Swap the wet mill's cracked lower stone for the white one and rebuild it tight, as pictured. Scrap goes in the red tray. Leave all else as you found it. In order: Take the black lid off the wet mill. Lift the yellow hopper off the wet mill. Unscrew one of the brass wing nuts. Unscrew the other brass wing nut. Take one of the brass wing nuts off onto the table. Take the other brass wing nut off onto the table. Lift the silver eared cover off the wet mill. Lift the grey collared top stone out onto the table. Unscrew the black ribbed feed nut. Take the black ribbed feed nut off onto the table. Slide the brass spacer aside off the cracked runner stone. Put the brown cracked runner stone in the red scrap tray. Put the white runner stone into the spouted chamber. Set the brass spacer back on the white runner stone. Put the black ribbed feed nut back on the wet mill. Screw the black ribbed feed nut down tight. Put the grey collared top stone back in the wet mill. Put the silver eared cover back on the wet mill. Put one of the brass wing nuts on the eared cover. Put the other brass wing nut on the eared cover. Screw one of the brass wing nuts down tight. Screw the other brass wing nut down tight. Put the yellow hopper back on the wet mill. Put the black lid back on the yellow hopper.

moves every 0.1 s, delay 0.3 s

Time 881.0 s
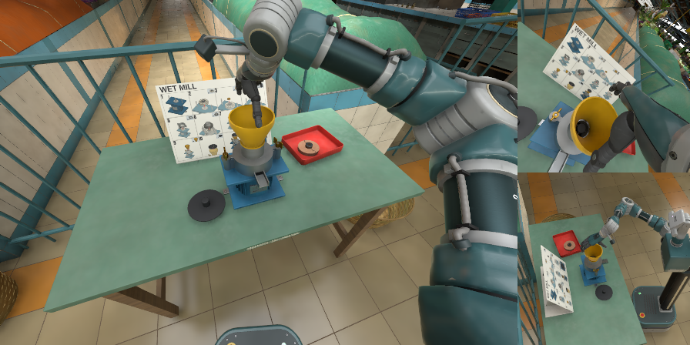C547 R496566362500600503469497595096t515467610i521626610m504627611r487627608l470622587e578544311 E497547

hold
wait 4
R496490497t500506504i500495504m500495504r500495504l501495505
R492481495t500510507i500489508m500489508r500490508l502490509e493488502
R482478489499500500500t500512508i500488509m500488509r500488509l501489510e485483504
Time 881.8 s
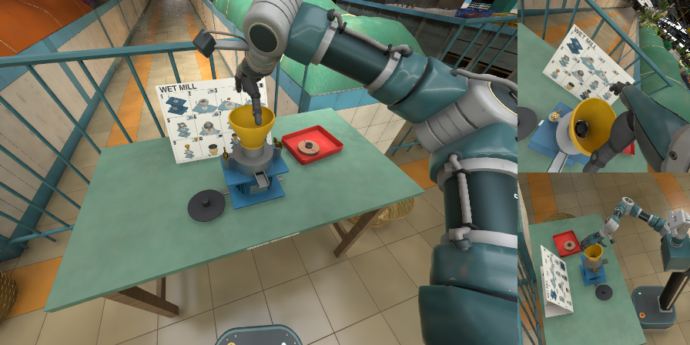C547 R496566362500600503469497595096t515467610i521626610m504627611r487627607l470622587e578543311 E497547

R471484483i500488508m500488508r500488508l501491508
R461499478499500500500i500488507m500488507r500488507l500490507
R457512475t500503502i500488506m500488505r500488505l500490507
R458526476499500500500t500503502i500488504m500488503r500488503l500491506
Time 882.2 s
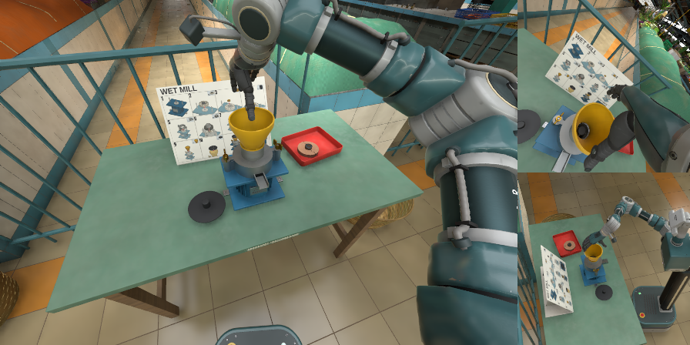C547 R488560357500600502469498595096t515479618i521613620m504613621r487614618l472610598e572540312 E497547

R462534477t500506504i500489502m500489501r500489501l500493504
R467540480499500500500t500508504i500491501m500488500r500488500l501494503e478513508
R471544482t500511504i500490500m500488500r500488500l501493503e480516507
R475547485t500513503i500488500m500488500r500488500l501493503e482521507
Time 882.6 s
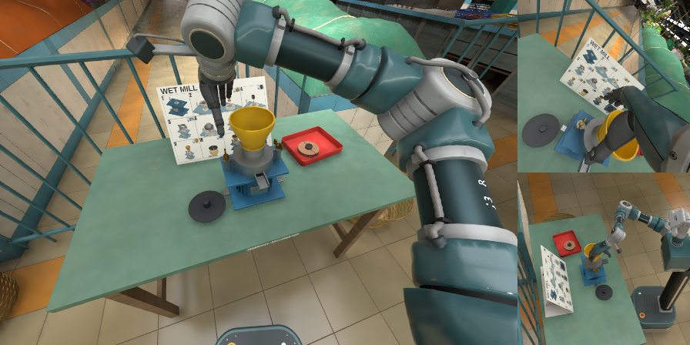C547 R473569349500600501469499595096t515483621i521599625m504600625r488600622l472600605e561541316 E497547

R478550486t500512501i500489500m500489500r500489500l500492503e485524506
R482551489499500500500t500511500i500496500m500495500r500495500l500491502
R484553490t500509499i500496500m500496500r500496500
R488553492t500510500i500497500l500496500
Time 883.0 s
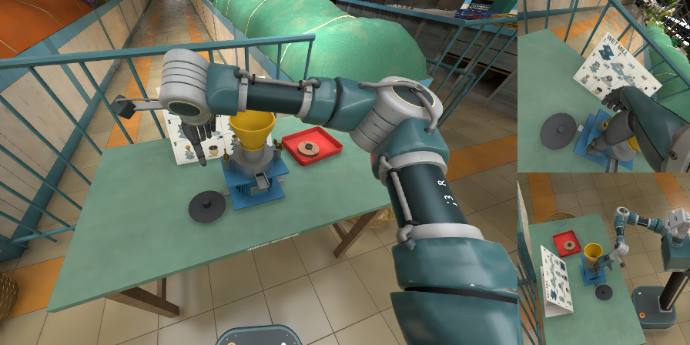C547 R462591342500600501469500595070t515499625i521585626m504584625r488584622l473590609e553549319 E497547

R490554493t500503500i500498500
R494552495t501516499i500490499m500494499l500499500e495527500
R496549497t500503500i500499500m500499500e496525499
R498541498t500502500i500499500e498523498
